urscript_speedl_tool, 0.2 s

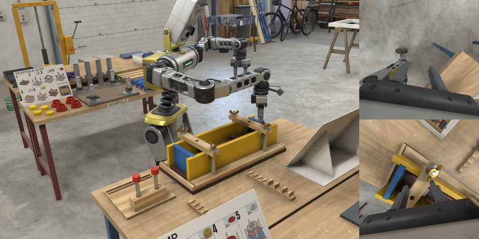R 350 615 1437, 1 100 -1, -16 -1 -99, 53. L 346 573 1983, 0 100 0, 81 0 -58, 50. Base. Camera 1604, -2 39 92, 100 5 0

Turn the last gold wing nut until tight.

speedl(in_tool([0.127, -0.031, -0.001, -0.03, 0.02, -0.24]), a=5) # right
rq_move(135) # right
speedl(in_tool([0.000, 0.000, 0.000, 0.00, 0.00, 0.00]), a=5) # left
rq_move(138) # left
set_base([0.000, 0.000, 0.00])
